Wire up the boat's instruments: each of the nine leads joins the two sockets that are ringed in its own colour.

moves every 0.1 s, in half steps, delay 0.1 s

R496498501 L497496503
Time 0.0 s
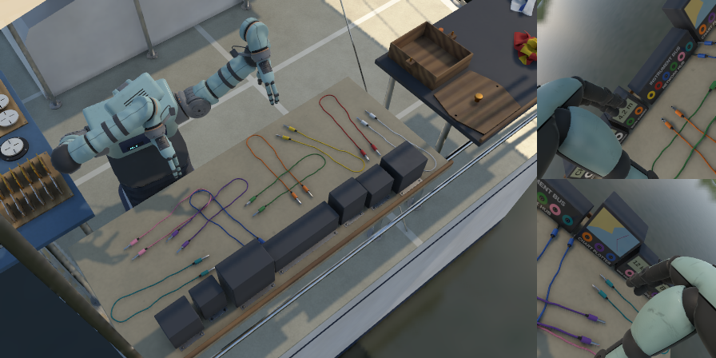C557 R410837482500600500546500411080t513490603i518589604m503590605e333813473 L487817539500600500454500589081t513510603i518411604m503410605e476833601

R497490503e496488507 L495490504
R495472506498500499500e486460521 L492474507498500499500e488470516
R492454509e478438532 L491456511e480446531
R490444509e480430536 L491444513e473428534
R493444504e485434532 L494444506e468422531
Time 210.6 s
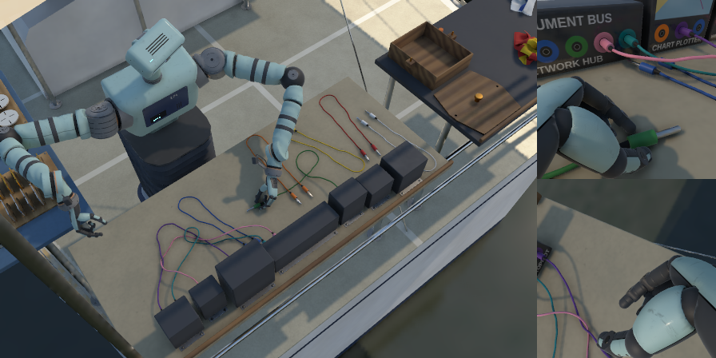C557 R355853433587550495456571445018t513518605i513561605m505537562e274824500 L477905481438570466451499587009t513476604i513445605m505464562e510849584

Lt500492498i501508498m500500497
Lt500493498
Lt499496499i500503499m500500497
Lt499499500i500501500m500500497
hold
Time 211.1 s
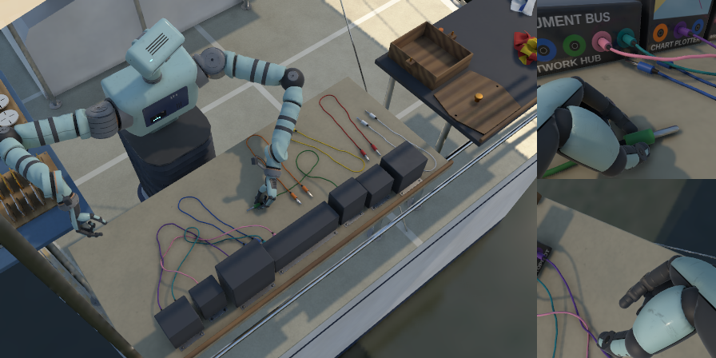C557 R355853433587550495456571445018t513518605i513561605m505537562e274824500 L476906481438570465451500587004t514472603i513449604m505463559e510850584

Lm500500498
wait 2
L499482502
L499462502502498499500
L500442500507488504500t500498500
R499496502 L502432499513474509500
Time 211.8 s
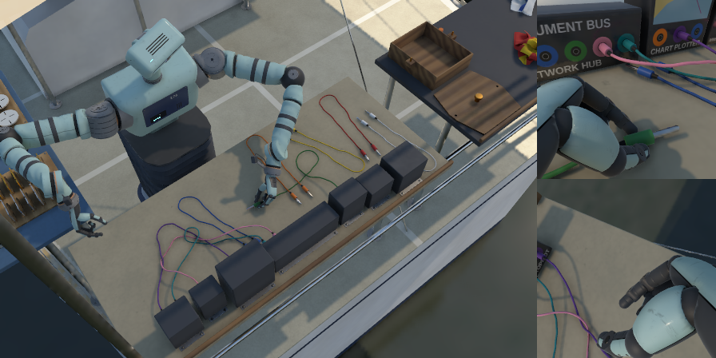C557 R355853433587550495456571445018t513518605i513561605m505537562e274824500 L477902481438570465451499587004t513473604i513449604m505463556e510848585

L502450499516468512500t501497500i500502500
L502472499514468512500t501496499i500504499m500500499
L504486499514470512500t501498499i500503499
L504488501515470514500t500498499
L502490501513468515500t501497500
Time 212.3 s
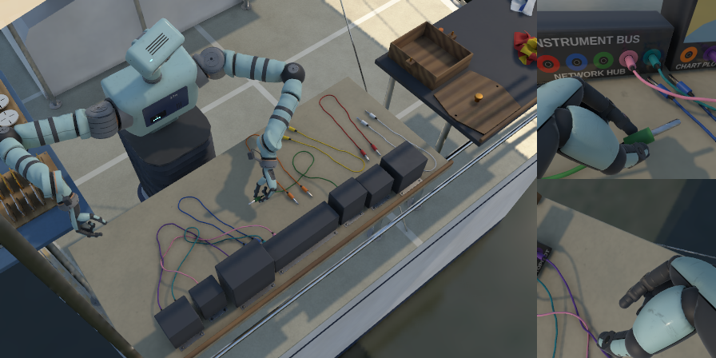C557 R355853433587550495456571445018t513518605i513561605m505537562e274824500 L478891480441569458430482569003t513472604i513449605m506463556e511844584

L502490499511468515500m500500501e497492484
L504490499512470517500
L504492501512470517500
L504494501509468516500
L504496499507468517500
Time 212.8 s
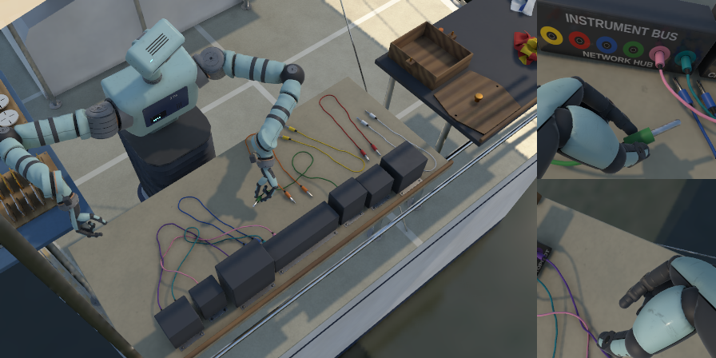C557 R355853433587550495456571445018t513518605i513561605m505537562e274824500 L479889479444565449417463543003t513472604i513449604m506463556e510842581

L504498499506468519500
L506498498506468519500
L507500496504468520500
L507500496504470520500
L507502496501470518500
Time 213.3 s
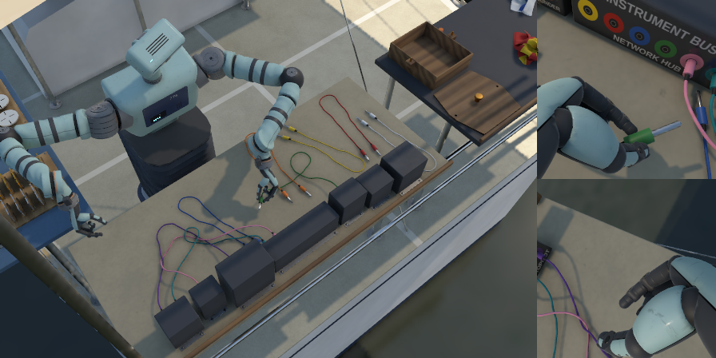C557 R355853433587550495456571445018t513518605i513561605m505537562e274824500 L480889478451559436417446514003t513472604i513449604m506463556e509843578

L508504493500468519500
L508504493500468519500
L510506493498468520500
L512508490498468520500
L511508488496470520500
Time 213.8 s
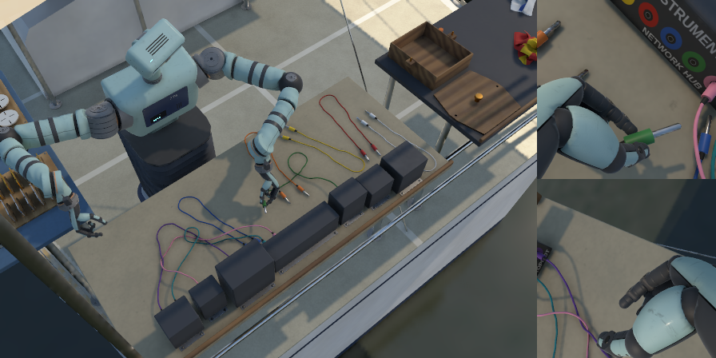C557 R355853433587550495456571445018t513518605i513561605m505537562e274824500 L483891475462551423428431490003t513472604i513449604m506463556e508847575

L512510486493468519500
L512510486493468519500
L514512483493468519500
L515514481491470517500
L516516478488468516500
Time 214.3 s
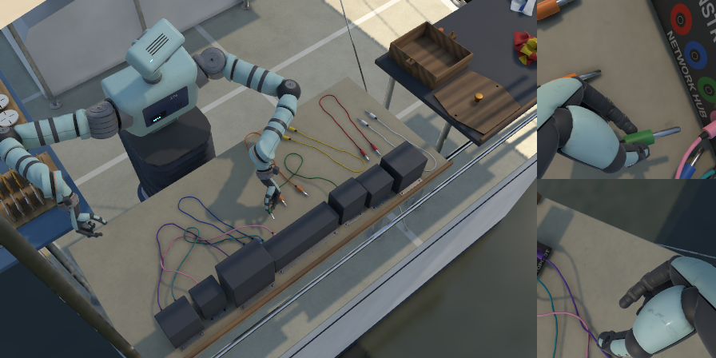C557 R355853433587550495456571445018t513518605i513561605m505537562e274824500 L487894470478541412448418475003t513472604i513449604m506463556e506854572

L518516478490470516500
L521508473494482508500t501496498i500505499
L523502472t501497499i500503500
L514496485t501497499i500504499
L504496499498500501500
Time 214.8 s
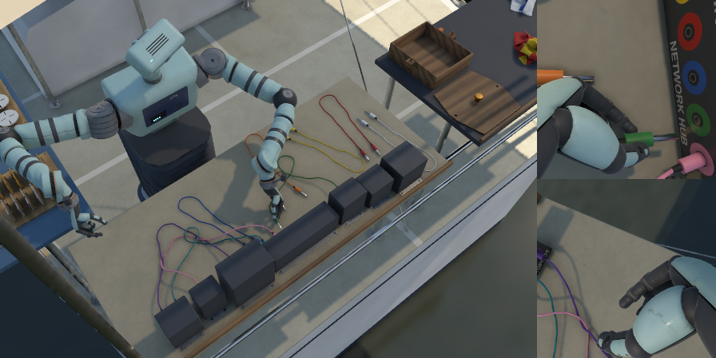C557 R355853432587550495456571445018t513518605i513561605m505537562e274824500 L493898462493534406462412471003t513471604i513448605m506463556e503859567

hold
hold
L501496502
hold
hold
